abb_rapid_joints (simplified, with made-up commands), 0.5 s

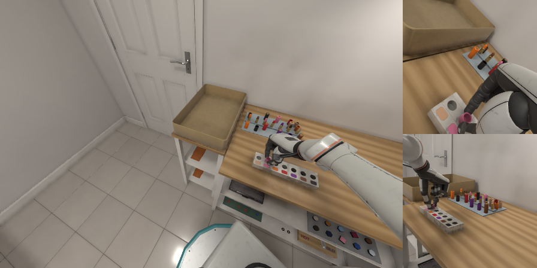R joints -21 -11 132 24 31 -55, 459 235 51, 0 1 -100, 72 70 1, 5, tips 21 48 176, 22 85 178, 10 64 89, -14 60 80, -31 59 73. Torso joints 347. Base. Camera -5 213 611, 46 47 -75, 72 -70 0
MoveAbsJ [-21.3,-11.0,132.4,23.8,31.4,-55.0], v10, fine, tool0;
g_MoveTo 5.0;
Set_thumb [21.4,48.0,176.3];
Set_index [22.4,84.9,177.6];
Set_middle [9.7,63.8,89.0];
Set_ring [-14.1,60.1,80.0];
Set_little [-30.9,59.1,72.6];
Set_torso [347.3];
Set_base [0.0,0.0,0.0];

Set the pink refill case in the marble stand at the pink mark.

MoveAbsJ [-21.4,-11.0,132.2,23.5,31.6,-54.7], v10, fine, tool0;
g_MoveTo 8.4;
Set_thumb [21.6,45.0,176.4];
Set_index [22.6,88.0,177.8];
Set_middle [9.6,63.8,88.9];
Set_ring [-14.0,59.3,79.9];
Set_little [-30.3,58.7,73.0];
Set_base [0.0,-0.1,0.0];
